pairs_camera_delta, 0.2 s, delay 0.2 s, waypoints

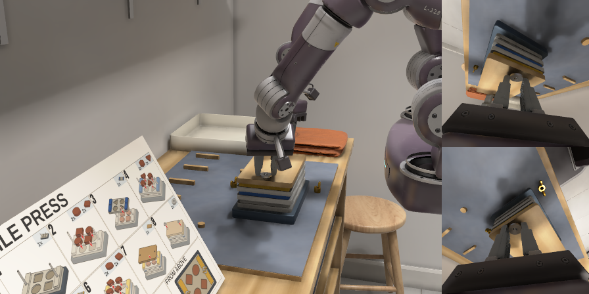R 146 2 1355, -8 97 23, 73 21 -65, 25. L 98 45 1210, -2 61 79, -100 1 -3, 23. Base. Camera 548, -1 -95 -31

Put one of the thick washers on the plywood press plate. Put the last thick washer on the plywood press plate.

R: position x=-1 y=+5 z=+2 grip=+13 | L: position x=+1 y=+5 z=+2 grip=+11 | base forward=+0 left=+0 turn_left=+0.0
